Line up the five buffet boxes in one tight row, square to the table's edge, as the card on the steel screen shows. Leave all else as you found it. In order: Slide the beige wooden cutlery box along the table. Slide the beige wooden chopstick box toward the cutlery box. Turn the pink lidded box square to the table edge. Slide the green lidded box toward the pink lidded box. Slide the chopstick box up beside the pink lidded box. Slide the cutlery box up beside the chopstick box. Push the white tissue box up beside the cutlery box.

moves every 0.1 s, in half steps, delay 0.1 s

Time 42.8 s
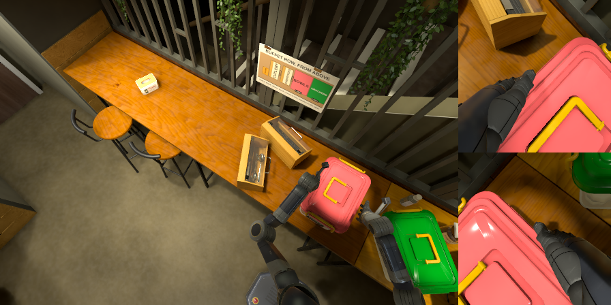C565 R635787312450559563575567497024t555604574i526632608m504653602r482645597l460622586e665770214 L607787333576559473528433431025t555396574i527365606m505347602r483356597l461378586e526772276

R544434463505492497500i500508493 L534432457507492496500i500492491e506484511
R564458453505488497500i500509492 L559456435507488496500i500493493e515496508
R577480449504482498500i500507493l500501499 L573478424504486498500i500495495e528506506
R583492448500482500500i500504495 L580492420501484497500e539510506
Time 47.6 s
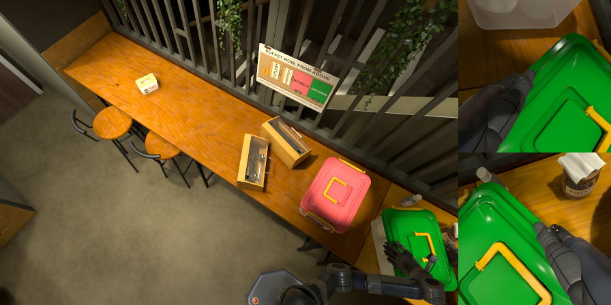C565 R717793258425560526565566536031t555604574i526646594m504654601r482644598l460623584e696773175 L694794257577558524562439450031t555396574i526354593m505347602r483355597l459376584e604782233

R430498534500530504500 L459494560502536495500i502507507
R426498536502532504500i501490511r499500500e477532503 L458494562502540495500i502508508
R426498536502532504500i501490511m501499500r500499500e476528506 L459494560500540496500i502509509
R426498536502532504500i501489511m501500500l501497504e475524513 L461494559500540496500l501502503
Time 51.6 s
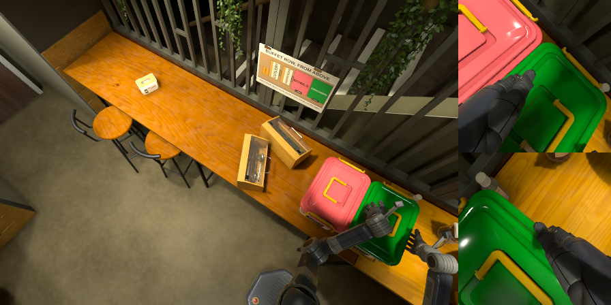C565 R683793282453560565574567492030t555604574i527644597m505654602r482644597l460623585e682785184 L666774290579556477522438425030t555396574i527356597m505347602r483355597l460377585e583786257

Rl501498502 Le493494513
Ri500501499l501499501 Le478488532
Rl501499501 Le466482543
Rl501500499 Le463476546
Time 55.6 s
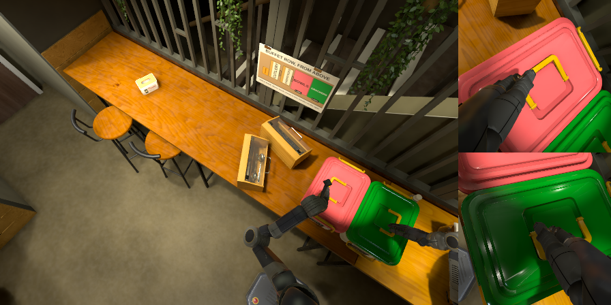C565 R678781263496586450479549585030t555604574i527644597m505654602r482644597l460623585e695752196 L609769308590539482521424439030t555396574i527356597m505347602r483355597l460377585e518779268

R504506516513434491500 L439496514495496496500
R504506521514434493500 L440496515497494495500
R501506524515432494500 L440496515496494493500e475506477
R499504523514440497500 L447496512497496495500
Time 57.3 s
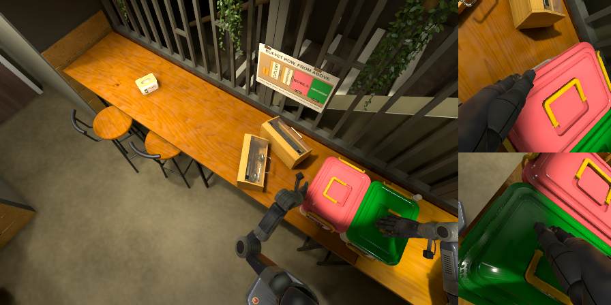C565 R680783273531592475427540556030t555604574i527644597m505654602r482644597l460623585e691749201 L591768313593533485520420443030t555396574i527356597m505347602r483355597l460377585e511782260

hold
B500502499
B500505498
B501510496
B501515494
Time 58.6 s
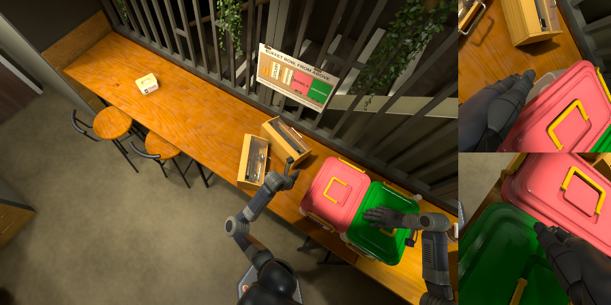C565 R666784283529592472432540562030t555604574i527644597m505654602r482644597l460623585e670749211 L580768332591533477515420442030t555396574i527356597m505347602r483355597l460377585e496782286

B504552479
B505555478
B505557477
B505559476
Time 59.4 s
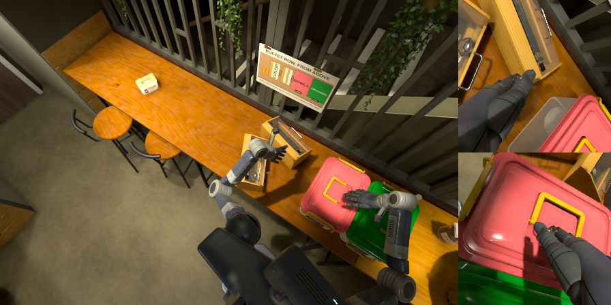C565 R645783303525592469441540570030t555604574i527644597m505654602r482644597l460623585e642749229 L566768362588533465507420440030t555396574i527356597m505347602r483355597l460377585e478782325

L499498498 B506565474
B506565474
B506564474
B505563474
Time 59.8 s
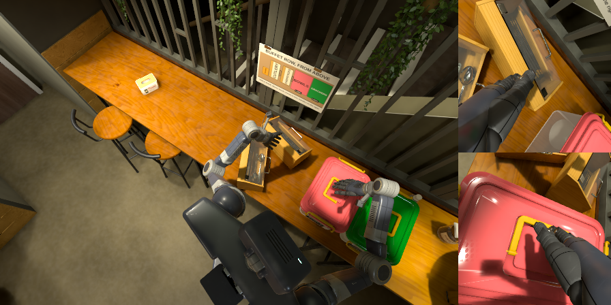C565 R632783318522592466448540575030t555604574i527644597m505654602r482644597l460623585e621749246 L559768384584533458501420440030t555396574i527356597m505347602r483355597l460377585e467782358

B505562475
B505560476
B505558477
B505556478
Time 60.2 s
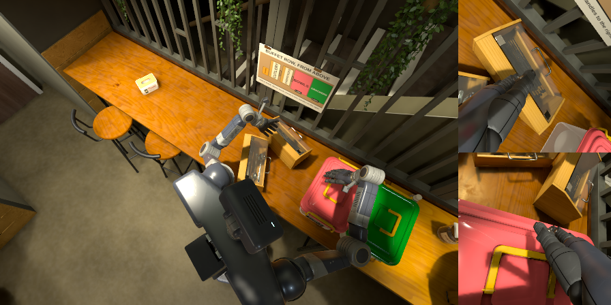C565 R623783330520592465454540579030t555604574i527644597m505654602r482644597l460623585e607749260 L555768402581533451497420440030t555396574i527356597m505347602r483355597l460377585e461782383

B505554478
B504551479
B503547481
B503543483
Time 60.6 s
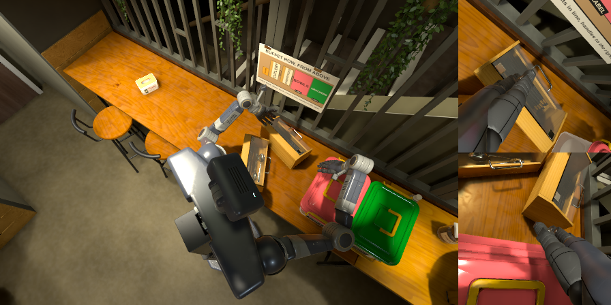C565 R617784341518592464458540581030t555604574i527644597m505654602r482644597l460623585e598749269 L553768416578533447494420440030t555396574i527356597m505347602r483355597l460377585e459782399

L498496492500498500500 B503540484
B503536486
L500498496500500500500 B503532487
B502527489
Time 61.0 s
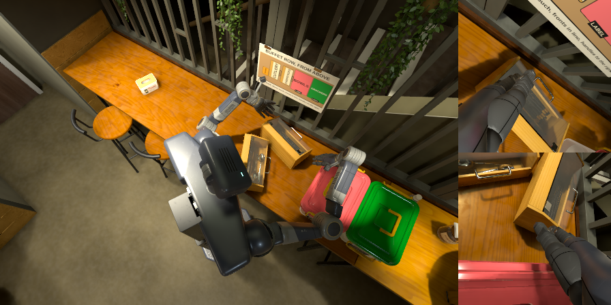C565 R611783350516592463462540583030t555604574i527644597m505654602r482644597l460623585e587750282 L551768428576533443491420441030t555396574i527356597m505347602r483355597l460377585e456782419

B501522491
L499498494 B501517493
B501513495
B501508497
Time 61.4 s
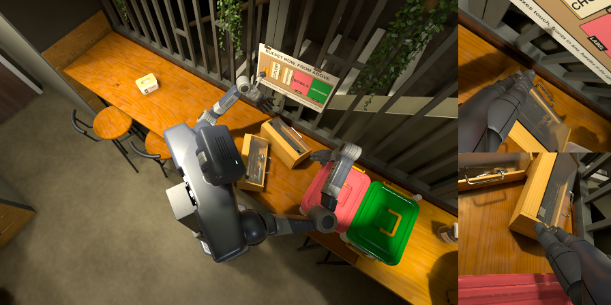C565 R609783355515591463464540584030t555604574i527644597m505654602r482644597l460623585e584750286 L551768434574533442489420441030t555396574i527356597m505347602r483355597l460377585e456782426

hold
hold
hold
hold
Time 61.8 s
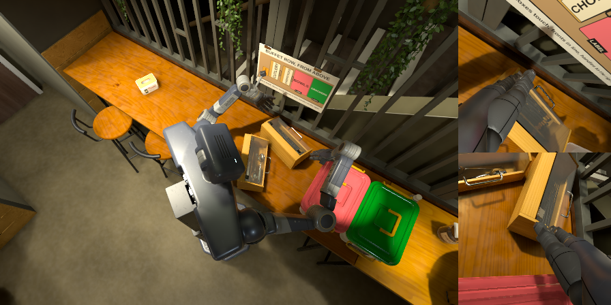C565 R609784355515592463464540584030t555604574i527644597m505654602r482644597l460623585e583750287 L551768434574533441489420441030t555396574i527356597m505347602r483355597l460377585e456782428

R497498499
hold
hold
hold
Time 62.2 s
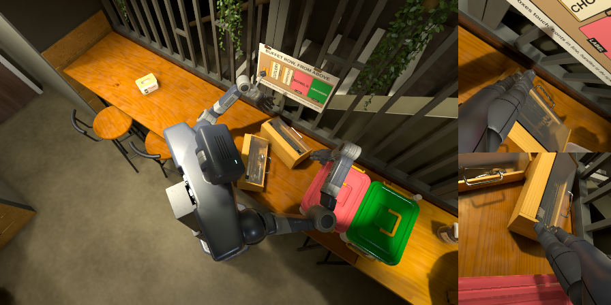C565 R609783355515592463464540584030t555604574i527644597m505654602r482644597l460623585e583749287 L551768435574533441489420441030t555396574i527356597m505347602r483355597l460377585e456782428

hold
hold
R496512500494500497500 L499518498
R492530506487500493500 L498542501499500503500
R489548513479500491500 L497566508496500505500
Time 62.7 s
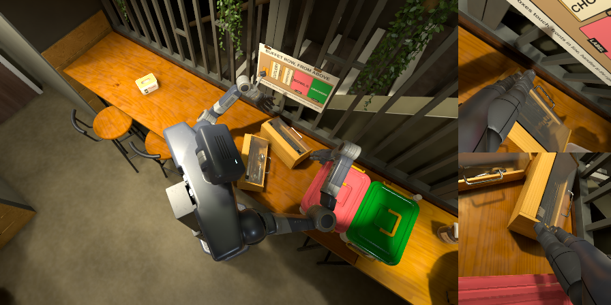C565 R609785355517590460465544583030t555604574i527644597m505654602r482644597l460623585e583750289 L551771435574533441490420441030t555396574i527356597m505347602r483355597l460377585e455785426

R487562518474500489500 L498582510494500505500
R486568521473500487500 L500592509495500507500e492532468
R485570519474500489500 L499594507497500506500e492528468
R484574517479500491500 L499592503497500504500e496528466
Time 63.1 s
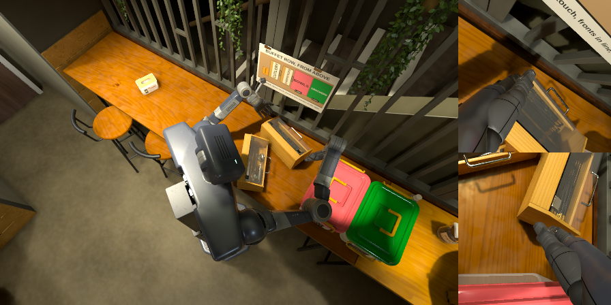C565 R607797359523581445469559574030t555604574i527644597m505654602r482644597l460623585e580751297 L551787437572534440493417444030t555396574i527356597m505347602r483355597l460377585e454790420

R485576515485500492500 L503588496499500503500e500528466
R490564507 L503570494
R493548504 L504550491
R489526508 L509526482
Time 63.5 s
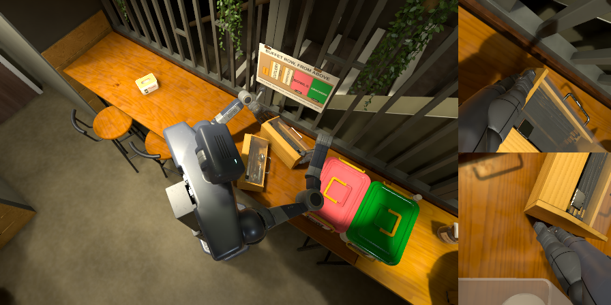C565 R604812362526572435472570566030t555604574i527644597m505654602r482644597l460623585e576756307 L552805437572534439494416446030t555396574i527356597m505347602r483355597l460377585e453796412

R483508516 L513506477
R483498516 L513498477
R487496514 L510498484
R487498514 L508498485498500501500i500499499r500501502
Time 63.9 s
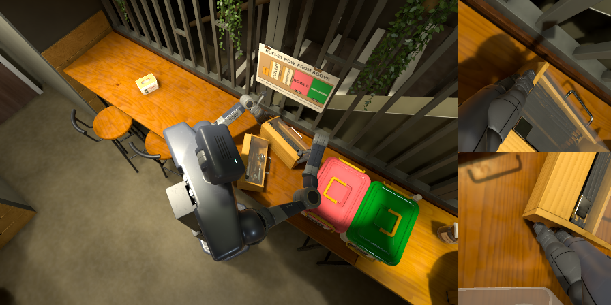C565 R602816365526572436473570566028t555604574i526642599m505653603r482644597l460623585e574757309 L554809434572535440494417445030t555396574i527356597m505346601r483355597l460377585e454798410

R487498514i501502498m500502498 L508498485i500499499m499501502r500501502l500499499
R486498512i501504495
Rm500503497 Li500501501m499504505
Ri502506493m500502497 L505500488m499503504r499503504
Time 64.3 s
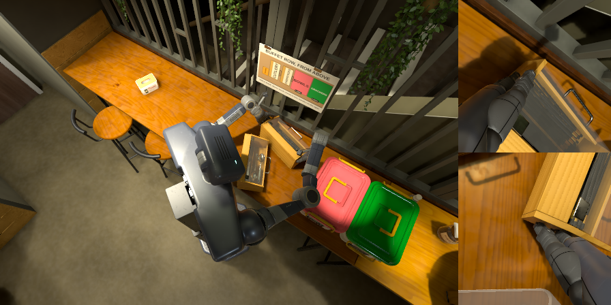C565 R602816366526572435473570567027t555604574i526640601m504652604r482644597l460623585e573757310 L555809433572537441496417444033t555396574i527354594m505343598r483352594l460375582e455798410

Rm500502497 Li500502502r499504505l500502502
R489498506i502506492 L506500486495504496500i500502502m499503504
R487498496500502500500m500504495 L509500479495508496500i500503503m499504504r499504505
R481498481501504502500m500504494 L516500471495512494500i500503503m499504504r499504505l500503503
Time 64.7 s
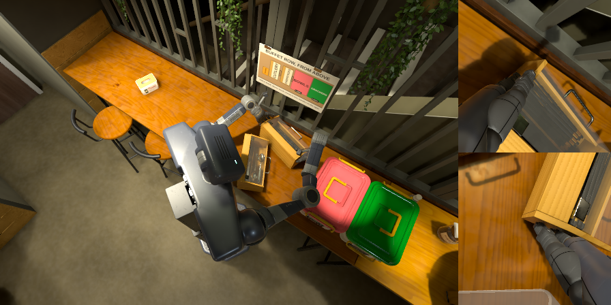C565 R601816366526571435474570566028t555604574i526642600m504651604r482644597l460623585e573757310 L555809434571538441496418443032t555396574i527355595m504344599r482353595l460375583e455798410

R475498461503508501500i503505492m501504495e521510453 L524500460495518494500i500502501l500504503
R470498443504514503500i503505492 L530498448495524491500i500504503m499506506r500505505l500504503
R459498431502518504500i503504492m503504495 L533498438495530491500i501502500m499506506
R447498424502522504500m503504495 L533500433494536489500i501503501m500506506r500505505l500503503e519492515
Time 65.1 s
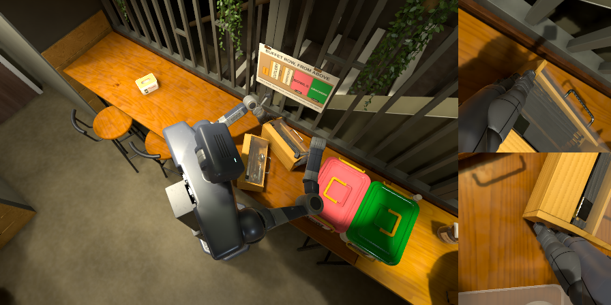C565 R597816356520571433481570569028t555604574i526642599m502652603r482644597l460623585e578761296 L558809429565538434488419443031t555396574i526355596m504345600r482353596l460377584e457797412

R434498426504524503500m504505494 L529500435494538489500i501501499r500507507
R426496432504524503500i503504492m503503497 L525500435494540489500i501501499m500505506r500507507l501503504
R424494441503526501500i502505492m502502497e493530438 L523500436494540488500i500502501l500503505
R425494447503526501500i502507491m502501499e500506444 L526500437492540489500m501505507r501509510
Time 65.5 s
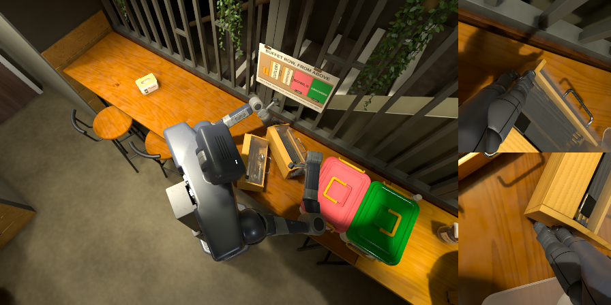C565 R584816339506571430495570571029t555604574i527639599m505656599r482644597l460623585e577770279 L563810419547538420471421446032t555396574i527355592m503344598r481353594l460376583e461794416

R428494452504528503500m501500500e507488444 L527500436490540489500i500502503m501507508r501510511
R430494457504528503500i502508491m500501499e508480451 L528500433488540490500i500502504m502508509r502510511l500505506
R430496462505530502500i501507492m500500501e503486453 L528500433488540490500i500502504m502510511r501508509l500505506
R431496466505530502500e501486459 L529502431488540490500i499503504r502508509l500505506
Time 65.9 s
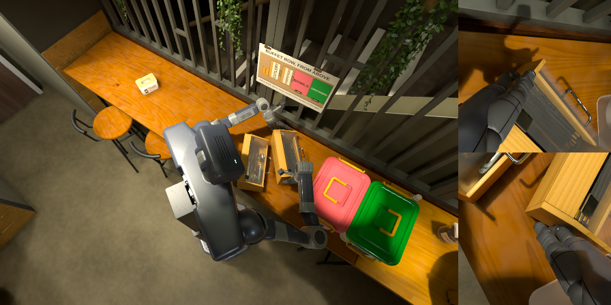C565 R569816327492570430510571570030t555604574i528642596m506655600r482644597l460623585e578767266 L567810411526536411454423455031t555396574i527356594m503345599r481354595l460376584e469791421

R435496471505530502500i501505494m499500500e500488466 L529502431487540493500r502508509
R437496474505530502500i501505494m499502498e495498469 L528500429487540493500i499503504m503510510r502508509
R441496479503530501500e499492476 L530500428487540493500i499503504r502508509l499504504
R445496481503530501500m499501498e499490480 L532502427486540494500i499503504m503509510
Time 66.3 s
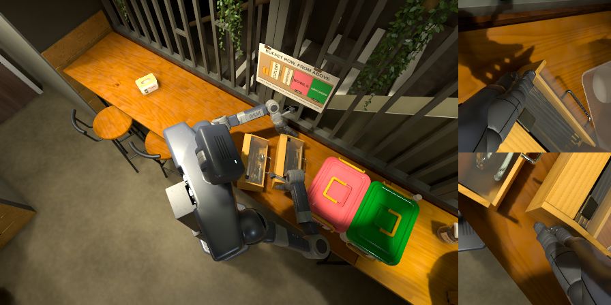C565 R554816319476571434525570567029t555604574i527643597m505653603r482644597l460623585e578765259 L573810401504536407441426469030t555396574i527357596m504347602r482355597l461377586e481786423

R453496484504530500500m500500499e493502479 L534502423487542496500i499503504
R462496484504528500500i501506493m500501498 L537500420487540496500i499503504
R485496481504522500500m500504495 L540500421485532497500m502507508
R507496478504516498500i501505493 L539500428486524498500i500501502
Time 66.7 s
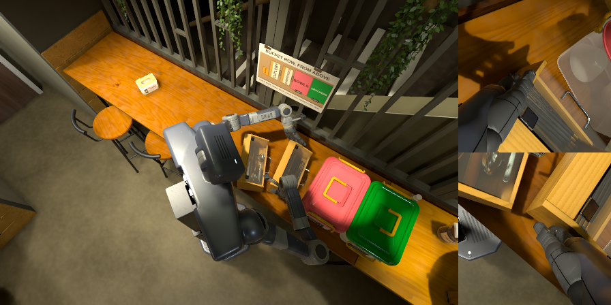C565 R545816315464571439536571561028t555604574i527644596m505650606r482644597l460623585e576766255 L580811391484534408433428485029t555396574i527357598m504347603r483356598l461378586e493782422

R521498480i501506492m499506493r500501500 L529500440486518498500m502508508r501507507l499503502
R527498486i500505493m499506492 L521500453i500501501
R521498496i500504494m499507491 L507500465i499503503m502507507l498502502
Rm499508491 L496500475490506503500m502505505l499503503
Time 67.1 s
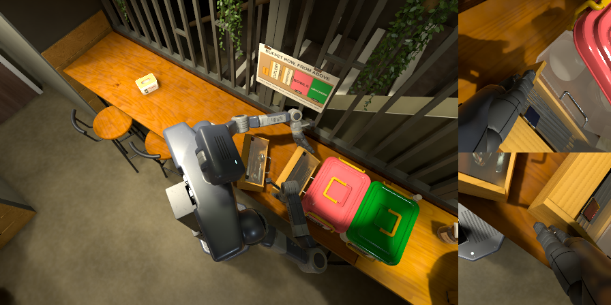C565 R546816309460571442540571559029t555604574i528646595m506650606r482645597l460623585e573766247 L589811382476533409429430494029t555396574i526357598m504347603r482356598l460379586e504778417

Ri500504493m498508490 Li500501500m502507506r501506506l499503503
Ri499503495m498507491 Li501500500l499502502
R508498503i499503495m497507490 L492498480l499501501
R502496495i499504495m497506491 L494498485
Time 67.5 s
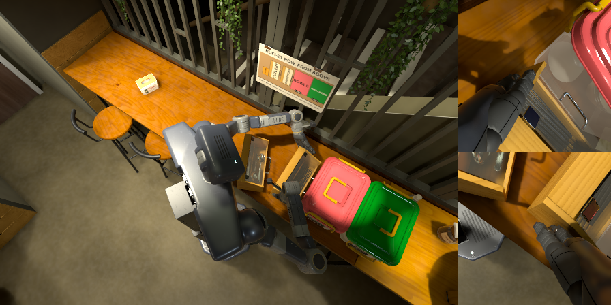C565 R547816310460571441539571559029t555604574i528643597m506653603r482645597l460623585e573766247 L589811382476533409429430494029t555396574i527357598m504348603r482356598l460378586e504778417

R495496487i498503495m497506491 L501498493i500500499m503507506r501505506l500502502
R489498479i498503496 L505496502m502506505
R484492474i499503496m499505492e492490477 L508490507i500499499m502504504r500503503l501499500
R484464474i500499502m501502496e510458481 L509462513m501501502r500504503l501498498
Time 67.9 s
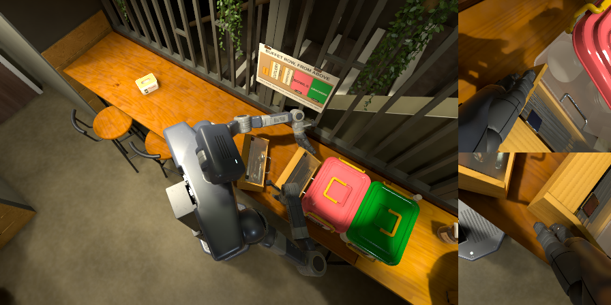C565 R546816307461572442540570559032t555604574i526646592m503656599r482645597l460623585e572766244 L590811383474530408430429496027t555396574i527358597m506352606r483359602l459380588e506777417

R488434481502500499500i501498504m501500500e526422489 L508430516m499497498r499498497l501498498
R490418489507500496500i501496505m501499501e520418487 L505408513m498494495r499495494
R487414493511500492500i500497504m501500500e509432486 L495400507m498495495r499494494l500499499
R482424491513492491500e505432484 L471408509501496502500e478478532
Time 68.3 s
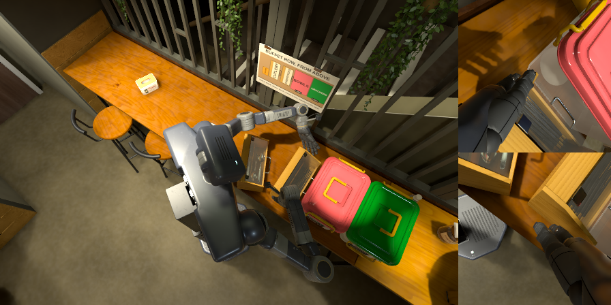C565 R544802303463575446542566562030t555604574i527644596m504654602r482645597l460623585e575750239 L593796386473529408430428498029t555396574i527357597m505349604r482358600l460377586e510769420

R476440492512480494500e505440493 L445422515501492502500e453496540
R469462496507472496500e510466506 L422450523502488504500m500499499
R465480502504468498500 L407476528503486505500
R467492506500464500500 L402490533501486506500
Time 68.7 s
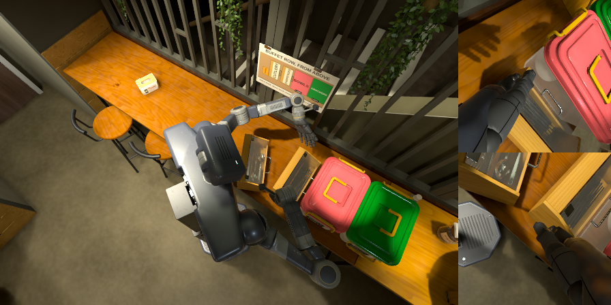C565 R540791302473581447537559572030t555604574i527643597m504654602r482645597l460623585e576742239 L583782389478530407432427493029t555396574i527357597m505347602r482355598l460377585e500770427

R468498508500464500500 L404496532501486506500
R470500507500464500500 L406500531503486505500
R470500507500464500500 L405500529503486505500
R471500509500466500500 L402498529501486506500e417524496
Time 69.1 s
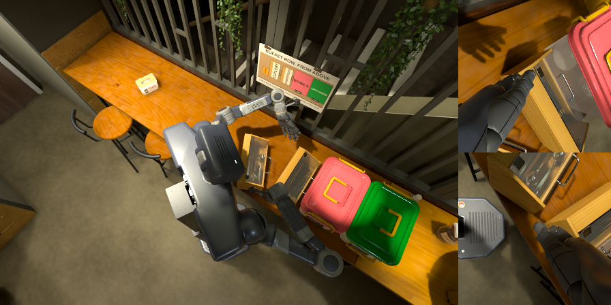C565 R533790304491581442514559580030t555604574i527643597m504654602r482645597l460623585e582741251 L560781397489531406437425482030t555396574i527357597m505346602r482355598l460377585e476780429

R469500509500466500500 L403498530501486506500e411510502
R468498512500464500500 L404498532501486506500e400490507
R469498514501464502500 L404498532501486506500e392472509
R470500516501466502500 L406498531501486506500e393468502
